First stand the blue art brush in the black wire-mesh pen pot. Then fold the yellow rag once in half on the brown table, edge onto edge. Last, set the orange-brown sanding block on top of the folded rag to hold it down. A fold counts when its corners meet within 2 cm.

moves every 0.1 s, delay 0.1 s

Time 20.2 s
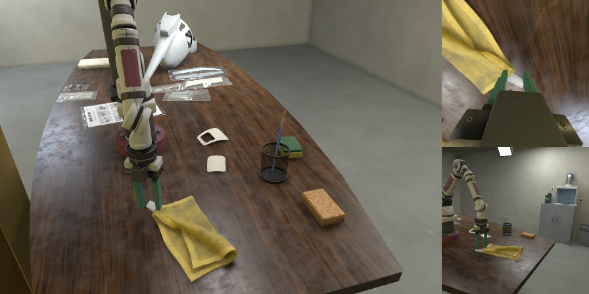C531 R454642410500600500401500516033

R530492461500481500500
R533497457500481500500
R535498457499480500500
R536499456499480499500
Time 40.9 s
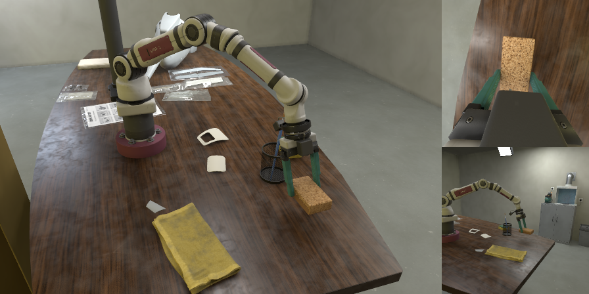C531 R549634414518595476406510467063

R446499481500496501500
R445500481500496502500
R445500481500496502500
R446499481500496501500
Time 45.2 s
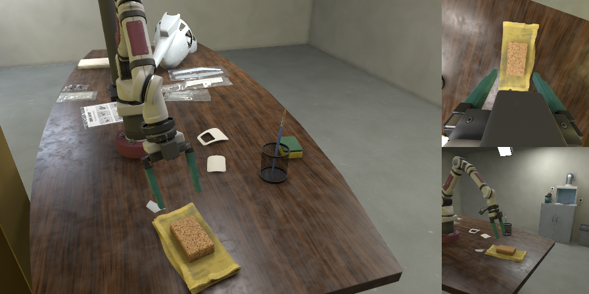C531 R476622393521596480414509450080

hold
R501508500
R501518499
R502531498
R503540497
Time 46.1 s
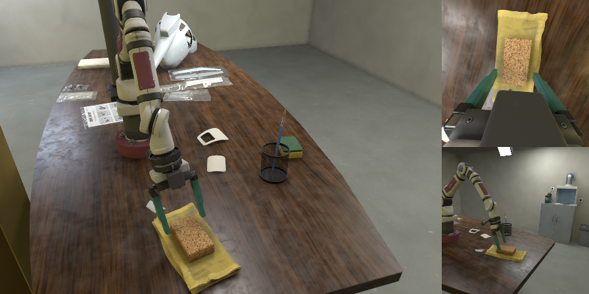C531 R478641391521596481414509450080

R502509498
R500503499
hold
R500500500500500500494
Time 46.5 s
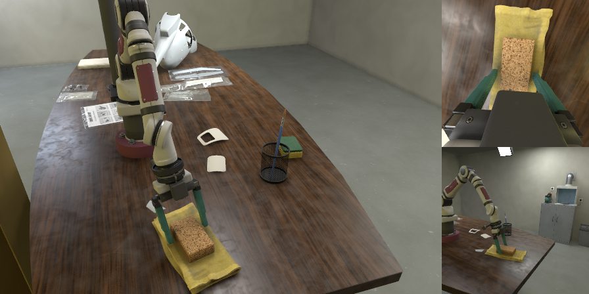C531 R479645390521596481414509450080

hold
hold
hold
R500500501500500500494
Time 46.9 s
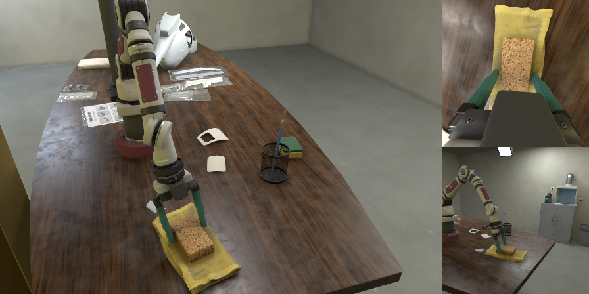C531 R479645390521596481414509450074

hold
R500500500500500500494
hold
R500500500500500500494
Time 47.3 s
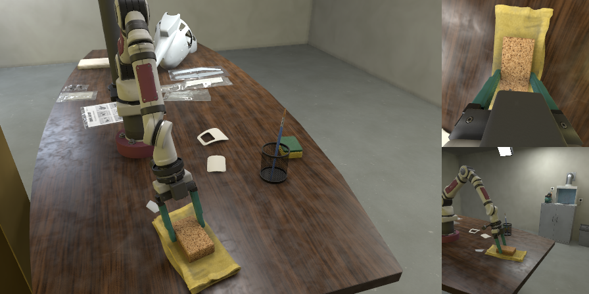C531 R479645390521596480414509450063

hold
R500500500500500500494
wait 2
R499494501
R497488502
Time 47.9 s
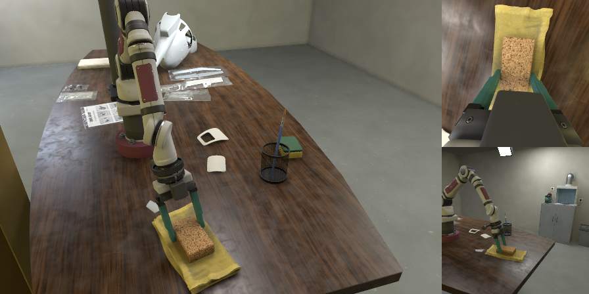C531 R479645390521596481414509450063

R490486507
R483487513
R477492517
R476498518
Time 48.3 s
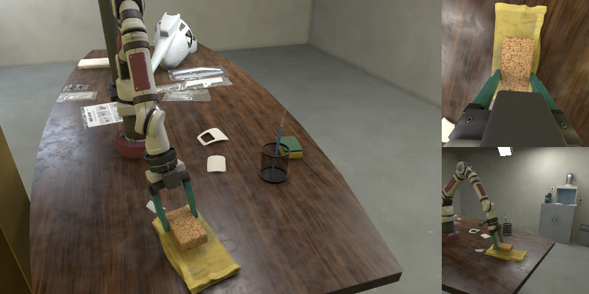C531 R474640394522596480414509450063

R480501515
R485501511
R492501506
hold
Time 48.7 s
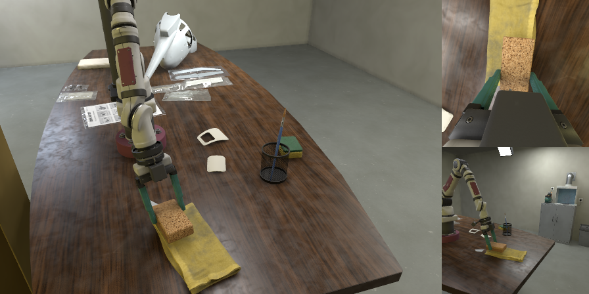C531 R467640400521596480414509450063

hold
hold
hold
R499503501
R497506503
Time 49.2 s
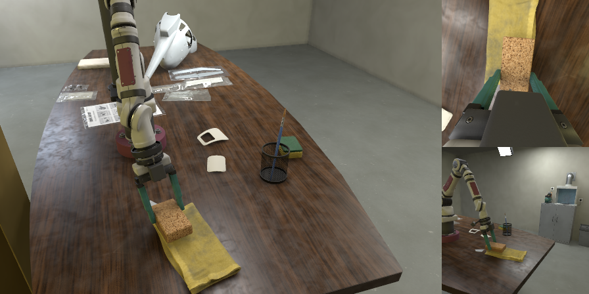C531 R466640400521596481414509450063

R496508503
R497508502
R498507501
R498505501
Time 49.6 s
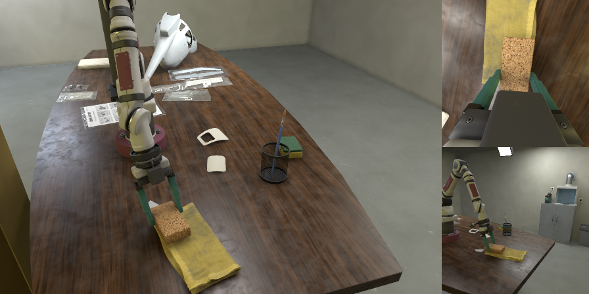C531 R465643401521596481414509450063

R498504500
R499503500
R500502500
hold
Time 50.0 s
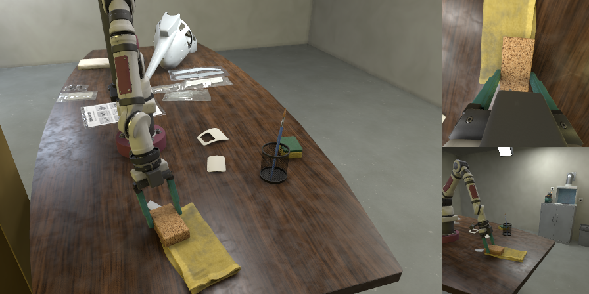C531 R465645401521596481414509450063

hold
hold
R500500500500500500517
hold
hold
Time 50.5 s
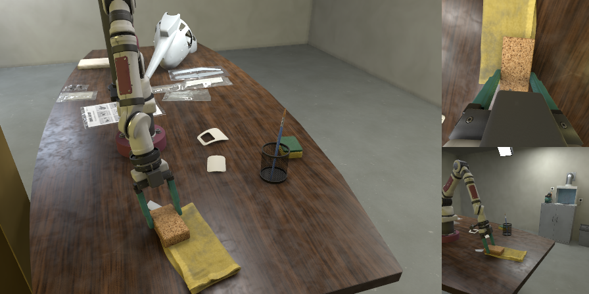C531 R465645401521596480414509450064

hold
hold
hold
R500497501
R498491502
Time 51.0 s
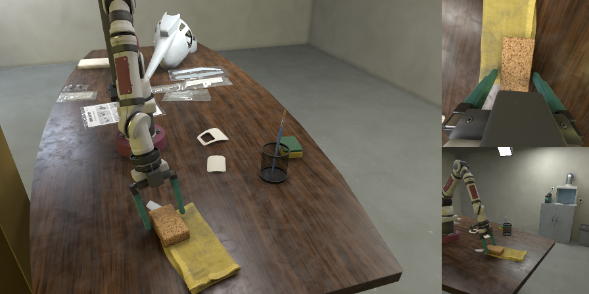C531 R465645401521596480414509450080

R496481503
R495470505
R495461505
R496457504
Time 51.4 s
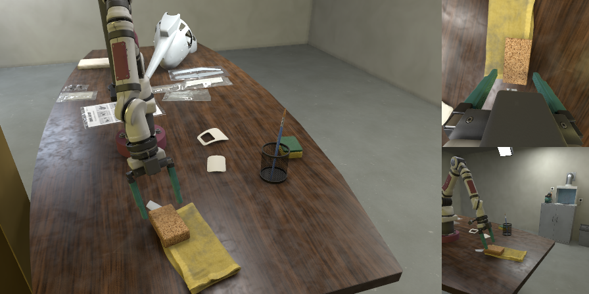C531 R463636403521596480414509450080

R496462503
R497472502
R499484500
R500494500
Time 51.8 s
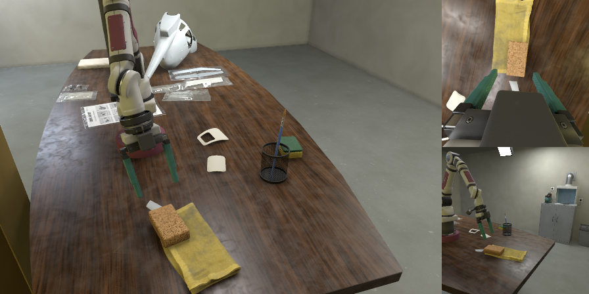C531 R462622404521596480414509450080

hold
R500500500
hold
hold
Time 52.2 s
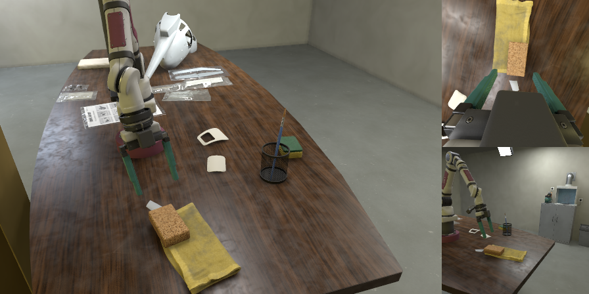C531 R462621404521596480414509450080

hold
hold
hold
hold
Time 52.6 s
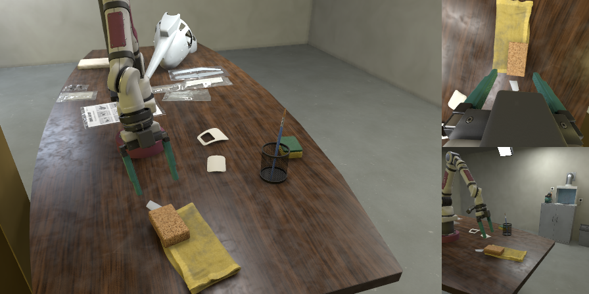C531 R462621404521596480414509450080

done
